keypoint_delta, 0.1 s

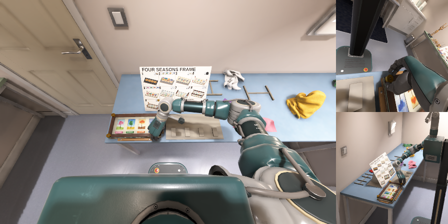R -56 665 197, -1 100 1, -58 1 -81, 29, tips 15 24 124, 24 68 125, 6 68 125, -10 40 66, -22 39 60. Base. Head 0 62. Camera 1496, 0 88 47, 100 0 0

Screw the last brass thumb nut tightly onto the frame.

R500501501480500513519501487t500500500i500500500m501502501l500500500 B500500500
